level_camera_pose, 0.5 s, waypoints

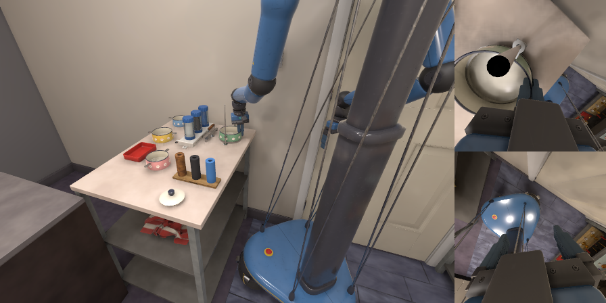R 515 502 917, 0 100 0, 94 0 35, 94. L 73 522 1096, 8 99 9, 100 -8 4, 7. Base. Camera 1333, -1 51 86, 100 1 0
R629626479500600500594500535094 L518630524508599509600492504007 B500500500

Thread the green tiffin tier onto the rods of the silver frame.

R629626479500600500594500535054 L518631524508599509600492504030
